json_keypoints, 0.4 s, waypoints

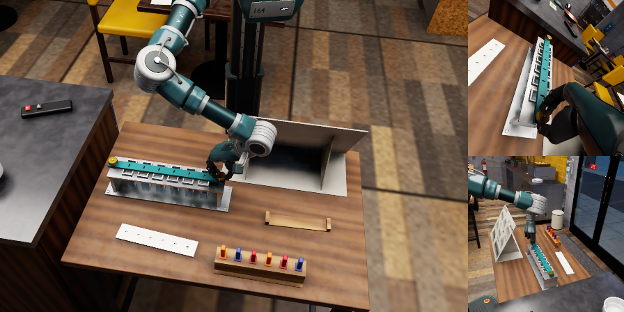R 436 -184 124, 0 0 -100, -59 -81 0, 19, tips 14 30 124, 24 64 125, 6 64 124, -10 40 61, -21 39 55. Base. Camera 1197 -329 1099, -64 15 -75, 19 98 4
{"arm": {"points": [435.4, -184.5, 244.0, 447.0, -168.7, 124.0, 424.0, -200.0, 124.0], "thumb": [14.2, 30.3, 123.5], "index": [24.1, 64.1, 124.6], "middle": [5.5, 64.1, 124.2], "ring": [-9.8, 40.5, 60.9], "little": [-20.8, 39.3, 55.1]}, "base": [0.0, 0.0, 0.000]}

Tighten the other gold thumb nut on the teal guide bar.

{"arm": {"points": [435.2, -186.0, 244.5, 446.9, -185.7, 124.5, 422.8, -186.6, 124.6], "thumb": [18.4, 52.0, 116.7], "index": [22.4, 53.7, 121.9], "middle": [5.4, 54.2, 120.5], "ring": [-9.8, 41.5, 57.2], "little": [-21.1, 40.8, 51.7]}, "base": [0.0, -0.1, 0.000]}
